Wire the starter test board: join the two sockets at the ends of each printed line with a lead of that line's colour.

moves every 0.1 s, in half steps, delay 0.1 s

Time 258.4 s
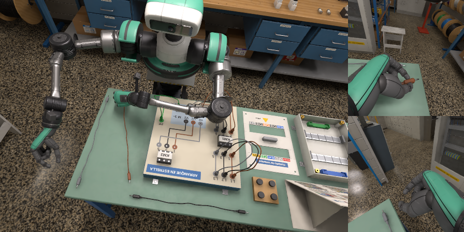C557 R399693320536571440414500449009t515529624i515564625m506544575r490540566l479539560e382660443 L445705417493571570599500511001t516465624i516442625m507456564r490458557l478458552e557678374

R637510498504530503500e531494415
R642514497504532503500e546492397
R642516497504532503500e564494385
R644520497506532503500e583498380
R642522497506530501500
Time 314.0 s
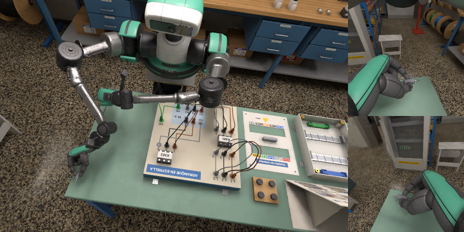C557 R416701316493573432402508519001t516535624i516558625m507546563r490543556l478541551e402643413 L437687403497581559599509493001t516464624i516441625m507455563r490457556l478459551e546645375

R549436555516538458500t501513496i502488496 L596416448469522518500l500499499e597466497
R551444555518538456500e508476503 L605420452467522520500t501487496i502513496e598470503
R551456553520538456500i501487496 L612428459465524522500
R554454550520538456500i501487495 L617430467465524522500
R556464546524538457500 L625442474463524521500
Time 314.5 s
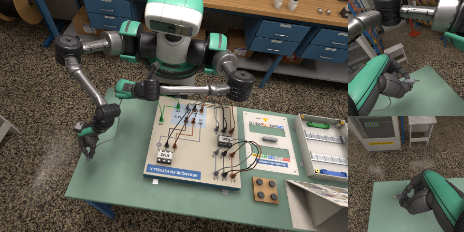C557 R429687330502583444423536552001t515536624i516558625m507545563r490543556l478541551e403638414 L463668391489593534593522470000t516463624i517442625m507455563r490457556l478458551e572638376

R557466540524536457500 L628446479463526523500
R558472534526536457500 L631452483463526523500
R559474530528534457500e522488487 L635456488463526523500
R563476527530534456500e526486483 L636460494461526523500e612536553
R565474525530532456500 L638462496461526523500
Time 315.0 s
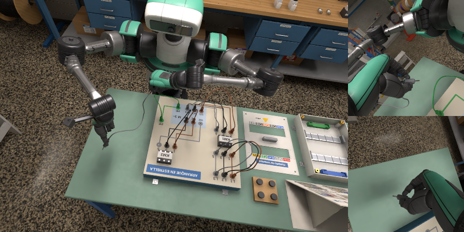C557 R443681338517589459455544577001t515536624i516558625m507545563r490543556l478541551e407636411 L493657385474596508580526446000t516463624i517442625m507455563r490457556l478458551e597640384

R568480521532530456500 L638468496463524521500
R568482519532528456500 L638472496465524522500
R570484517534526456500 L640480496465524522500
R574486518536524456500 L642488497467524520500
R582490521536520456500 L642506497469522518500
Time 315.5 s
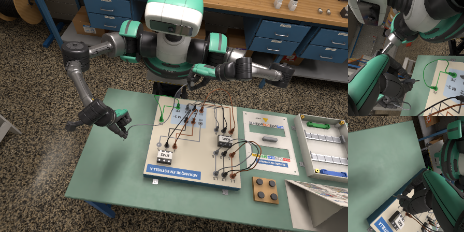C557 R464675344546586478495527596001t515536624i516558625m507545563r490543556l478541551e412640405 L531649383452586482560518422000t516463624i517442625m507455563r490457556l478458551e625652409

R586498522536518456500 L634528496471520518500
R574524518534516460500 L606566494474518517500
R557554510529512466500 L572602493476516515500
R548574502519506476500 L530626490483512510500
R547576498e512538489 L500632486489508507500e509512540
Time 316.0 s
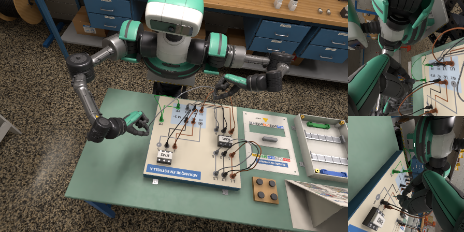C557 R483683348569572492511500599001t515536624i516558625m507545563r490543556l478541551e414652401 L553667381437573472547507412000t516463624i517442625m507455563r490457556l478458551e635658435

R543566498503502496500e516522488 L482620483494504503500
R534552499 L474600484
R525538497 L471576488
R518530498 L473556490
R510516499 L477540489
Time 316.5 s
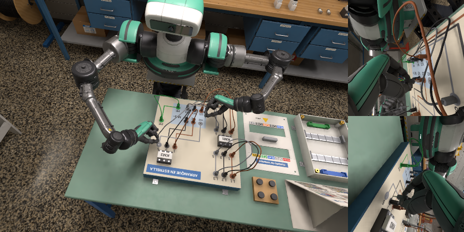C557 R491696348570571493512498599001t515536624i516558625m507545563r490543556l478541551e418657398 L547691377436571472545505411000t516463624i517442625m507455563r490457556l478458551e634660433

L483530492
L490518497
Rt502513496 L496506499
hold
R500500500
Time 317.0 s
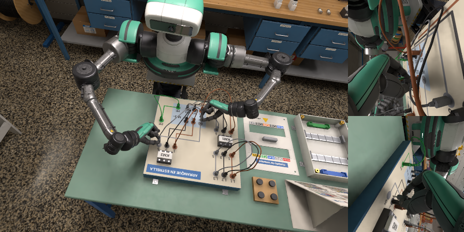C557 R492696348570571492512498599001t516536624i516558625m507545563r490543556l478541551e418657398 L544696376436571472545505411000t516463624i517442625m507455563r490457556l478458551e634660431

hold
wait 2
R496484501 L504486499500506500500
R490470501 L506474497500514500500
R480462501 L509470493500530500500
R473472503498498500500 L511476491500544500500
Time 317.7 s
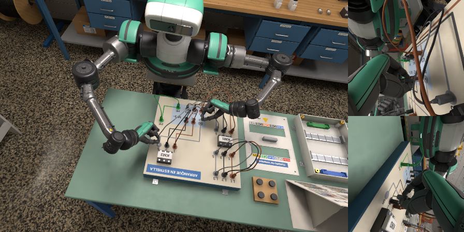C557 R490693348570571492512499599001t516536624i516558625m507545563r490543556l478541551e417656399 L545692375434571476539505408000t516463624i517442625m507455563r490457556l478458551e633660426

R488498500 L514480488500554500500
R508524499 L514484486500556500500
R521534497 L510492487500556500500
R518528498 L505504491500552500500
R512514500 L494516497500540500500e471500448
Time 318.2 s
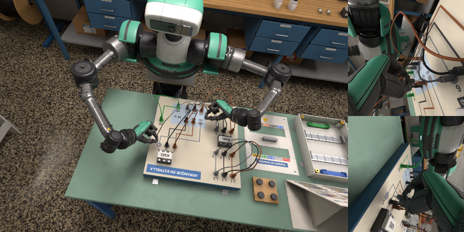C557 R490695348570571493511499599001t516536624i516558625m507545563r490543556l478541551e417657398 L548689374430571508493505400000t516463624i517442625m507455563r490457556l478458551e625662408

L484526502500526500500
L479530505
L481528506
L489518505500500498500
hold
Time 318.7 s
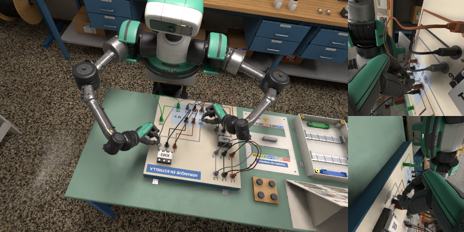C557 R491696348570571492511499599001t516536624i516558625m507545563r490543556l478541551e418658398 L544695374433571519477505403000t516463624i517442625m507455563r490457556l478458551e622663403

hold
hold
hold
Lt502488496i502514495
R498498502
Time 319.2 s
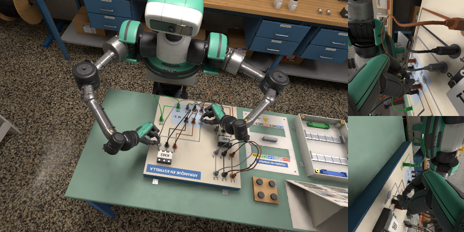C557 R491696348570571492511499599001t516536624i516558625m507545563r490543556l478541551e418658398 L544695375433572519477505403000t516463624i517442625m507455563r490457556l478458551e622663402

hold
hold
hold
R502508500 L502510500504500501500
R504516501 L502518500508500501500
R502518500 L502518500
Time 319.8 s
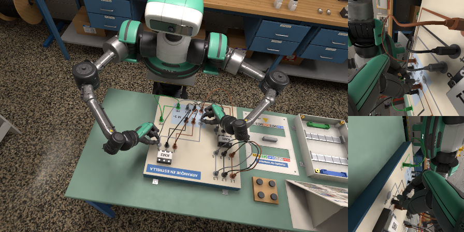C557 R491697348570571492511499599001t516536624i516558625m507545563r490543556l478541551e418658398 L544697375433571521477507403000t516464624i517442625m507455563r490457556l478458551e622664402

R500510500 L500512500
R500508500 L500508502
R500506500 L500508502
R500504500
R500502500
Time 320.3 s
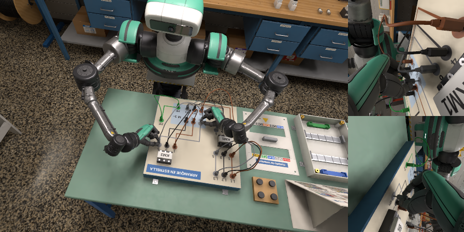C557 R492700348571571492511499599001t516536624i516558625m507545563r490543556l478541551e418659398 L545700375433571522477508403000t516464624i517442625m507455563r490457556l478458551e622664402

hold
hold
R500504500 L500504500
R500508500 L500508498
R500512500 L500512498
R500514498 L498514498
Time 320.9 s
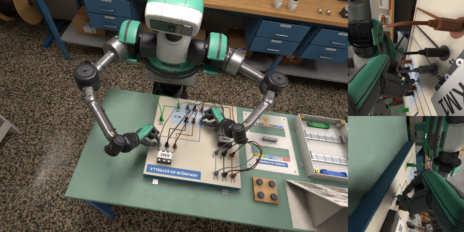C557 R491701348571570492511499599001t515536624i516558625m507545563r490543556l478541551e418660398 L545700375433571522477508403000t515463624i517442625m507455563r490457556l478458551e621665402

hold
hold
hold
Rt504513496
Rt502508498i501492498 L500504500t502493498i501508497
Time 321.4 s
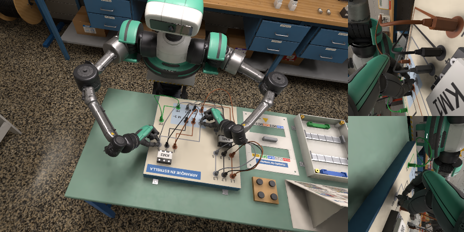C557 R491702348571570492511499599000t515536624i516558625m507545563r490543556l478541551e418660398 L545701375433571522477508403000t515463624i517442625m507455563r490457556l478458551e621665402

R500500500t500501500i500499500 L500500500t500499500i500501500
R500498500t500499500i500501500 L500496500t500501500i500499500
R502496500t500498500i500501500 Lt500502500i500499500
R502492500t500498500i500502500 L498492502498502502500t500502500i500499500
R504482501t500497500 L498482502494506503500t500502500i500498500
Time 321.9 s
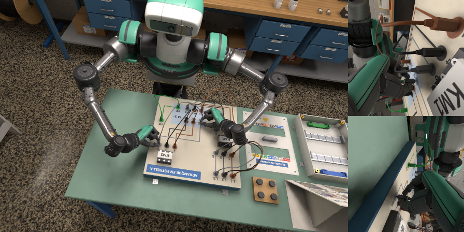C557 R491701348570571493511499599004t514534624i516560626m507545563r490543556l478541551e418660398 L544701375433571522477508403004t515466624i517439626m507455563r490457556l478458551e621665402

R506474501t500497500i499503500 L496472501492510503500t500503500i499496500
R506474501m500499503r500498502l500499502 L494472501490512503500t500503500i499497500m500500502r500501502l500501501
R504480499498498500500t501498500r500499504l500499503 L494480501490510503500t500503500m500502504r500502504l500501503
Ri500501500m499499507r500498507l501498506 L498490502494506501500m500500506r500503505l501502506
Rm499499504l501500504 Lr500501506l501501504
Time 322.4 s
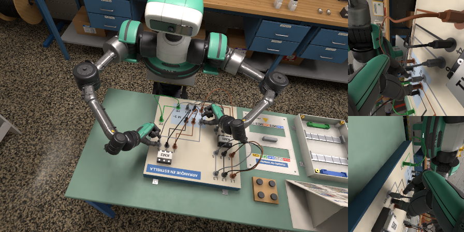C557 R493696347571570492510500599008t515530624i515564626m507544566r490541560l478540554e419658398 L543695375433571522469500405008t514469624i516436626m507456567r490459559l478459554e621663401

Rt500499500m500498505r500500504l501500502 Lm500500504
Rm500499504r500500502l500500502 Lm500500502r500500504l501501503
Rr500500502 Lt501501500m499500502r500500502
Rm500500502 Lm499500502r500500502
R500500502t500504500i500495500m500501502r500499502l501499502 Lt500496500i500506499m500501504l500500502
R501498504t500505500i500494500m500501502 L498498502t500496500
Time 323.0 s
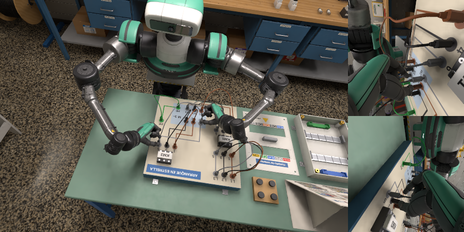C557 R493696347571570492510500599008t515530624i515564626m506542572r490541565l478540558e418658398 L543695375433571522469500405009t515470624i516436626m506456571r490460565l479461558e621663401

Ri501494500 L497498504t500496500i500506500m500500502
Rt500504500i501494500 L497498504t500496500i500504500
R500500502t500504500i501494500 Li500504500
Rt500504500i501494500 Lt500496500i501505500
Rt500504500i501495499 L500500500t500496500i501504500
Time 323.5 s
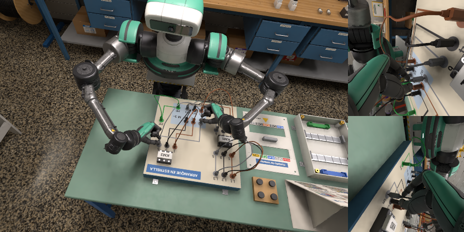C557 R493696348571570492510500599000t515536624i516555626m506544574r490540566l479539559e418658398 L543695375433571522469500405000t515464624i516444625m506456574r490459566l479461560e621663401

Rt500506498i501492497 Lt500496500i501505500
R500502498t501514495i502484494m500500497r500500497l500501498 L500502500t500499499i500503499
R500506498t502520492i503478491l501500497 L498506498t501491497i502511496m500500499r500500499l500500499
R501510496t502520492i504478491m500500497r500500497l501500497 L499510496t502483494i503518493m500500497r500500497l500500497
R499512496t503522491i505477489m500500497r500500497l501500497 L499512496t503477492i504523490l501500497
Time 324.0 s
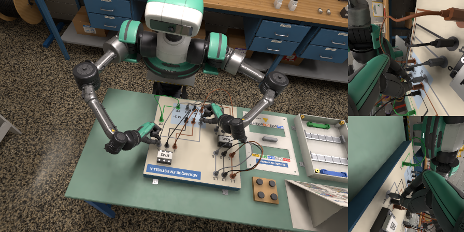C557 R493696348571570492510500599000t514538624i517553626m506544571r490540564l479539557e418658398 L543695375433571522469500405000t514462624i517447626m506456574r490459565l479461559e621663401

R499516494m500500497r500500497 L501514496m500500497r500500497
Rm500500497r500500497l500500498 Lm500500497r500500497l501499498
R501512496i504478490m500500497r500500497l500500498 Li504524489m500500497l501500498
Lm500500497r500500497l500500498
Rm500500497r500501497l500501498 Lm500500497l500500498
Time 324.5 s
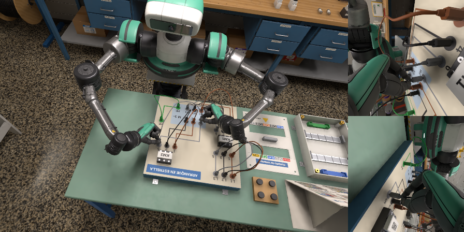C557 R493697348571570493510500599000t512540623i517550625m506544567r490540559l479539554e419659397 L543696375433571522469500405000t513459624i516446626m506456569r490460561l479460555e620664401

Lm500500497r500499497l500500498
hold
R497512496m500501498r499501499l500501499 L499510496m500500497r500499498l500499498
R499518494 L499516494
R499524494 L499524492
R499530492r500502499l500501499 L499528492m500499499r499499499l500499499
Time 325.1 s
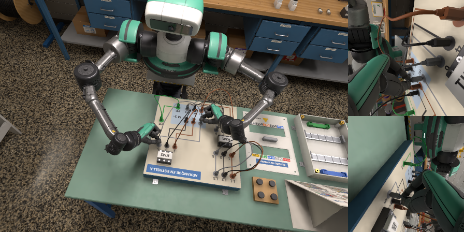C557 R493697348571570492510501599000t511541623i517549625m506545563r490541557l478541551e419659397 L543697375433571522469500405000t512458623i517448626m506456563r490459557l479459552e620664400

R499532492 L499526492
R499532492
hold
L501520490
hold
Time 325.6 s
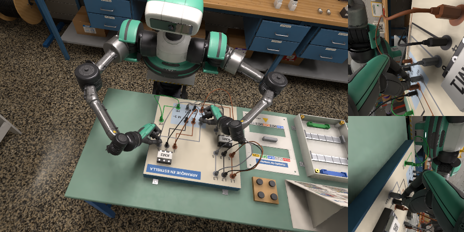C557 R494698348572569492510501599000t511542623i517549625m506545563r490543556l478542551e420660397 L543698375432570522469500405000t512458623i516448626m506455563r490458556l478458551e620664400

hold
R495512493t507517493i504481491 L503506494i504522490r500499499
R492498497t506510496i502489495m500500502r500499502l500499501 L506492497t505489495i503514494m500500502r500500501l500501501
R482480500t505498500i500504499m500499507r500499503l501499503e485480508 L515478496t503502499i500499498m500500504r500501504l501501503
R467460502t504489502i498514501m500500508r500498508l501498507 L523464493t502511501i498489500m500500508r500501506l501502507
R449432503t504487502i498514500r500499505l501499505 L534442490t502512501i497489499m500500506r500501505
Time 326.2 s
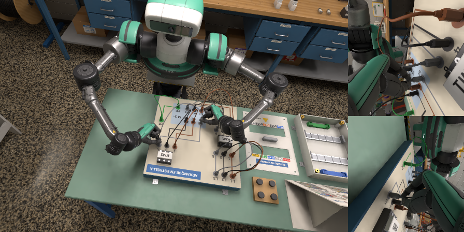C557 R491695348570571493510500599000t514537623i516555625m507544569r490541560l479540554e417657398 L545695374433571522469501405000t514463624i517445625m506455567r490459560l479460554e621664401

R442414508500500500500t502489501i498512500m500500502l500499503 L534428490t501510501i498489500
R439404516t500496500i499505500m500500502r500500502l500500502 L532412490500488500500t500504500i499495500m500500502r500500502l500500502e510472515
R438402526i500501500 L532400488500476500500i500499501m500500502r500500502l500500502
R425430550m500500502r500500502 L529390492500464500500r500500502
R412466573i500499500r500500502l500500501 L521388497500460500500i500501500m500500502r500500502
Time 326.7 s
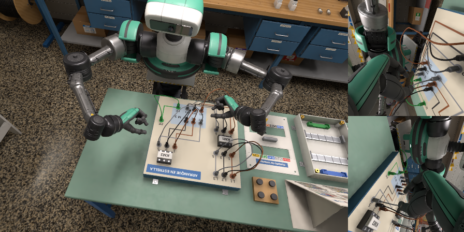C557 R475673354570571492511500599011t515529624i515565625m507544573r490541564l478540558e407648406 L553672371430571512483500401011t515471624i515435626m506455572r490459564l478461559e624657406

R407486580 L512392498500460500500
R413490575m500499501 L504402499500466500500m500501501r500501501
R429492561l501500501e449500564 L502422498500474500500m500501501
R447492547 L500440498500482500500
R470494526 L500466498
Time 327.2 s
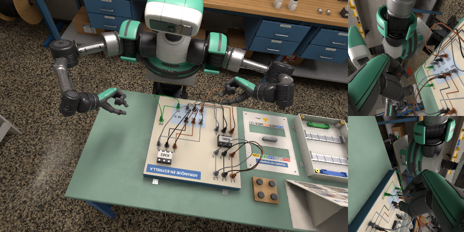C557 R456670370570571492511501599010t515529624i515565625m507543574r490541566l479539559e393649422 L555650370430571493510500400010t515471624i515436625m506456574r490460566l478461560e626654409

hold
L500500500
hold
hold
R500500502
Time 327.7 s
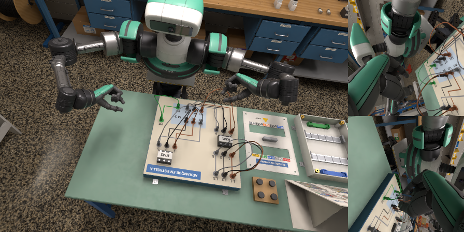C557 R454670372570571493511500599010t515529624i515565625m507543574r490541566l479539560e391649426 L555647370430571492512500401010t515471624i515436625m506456574r490460566l478461560e625653408

hold
hold
hold
hold
hold
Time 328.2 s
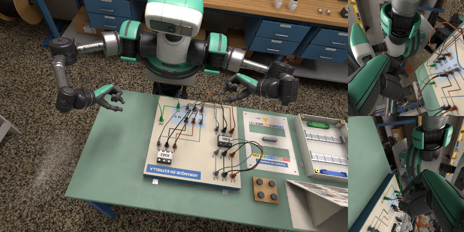C557 R454670372570571493511500599010t515529624i515565625m507543574r490541566l479539560e390649426 L555647370430571492512500401010t515471624i515436625m506456574r490460566l478461560e625653408

hold
hold
hold
hold
hold
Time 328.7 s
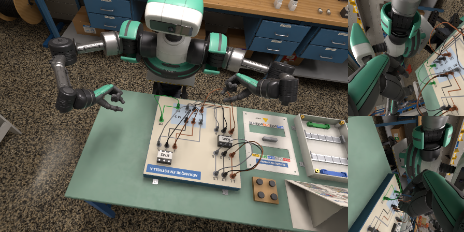C557 R454670372570571493511500599010t515529624i515565625m507543574r490541566l479539560e390649426 L555647370430571492512500401010t515471624i515436625m506456574r490460566l478461560e625653408

done
